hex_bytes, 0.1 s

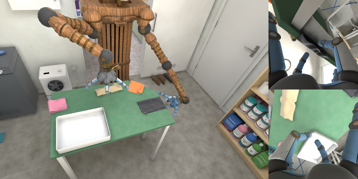R -121 799 784, 0 100 0, 9 0 -100, 22, tips 0 -21 179, 146 0 157, 0 21 179, -146 0 157. L 378 1044 900, -89 -24 -39, -22 97 -10, 54, tips 0 37 179, 145 0 159, 0 -37 179, -145 0 158. Base. Camera 1860, 7 70 71, 100 -9 0

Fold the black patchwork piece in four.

800800800800800800E3A8008008008008008008008008008008008008067E7830800800800B96800800800800800800800800800800800800800800800
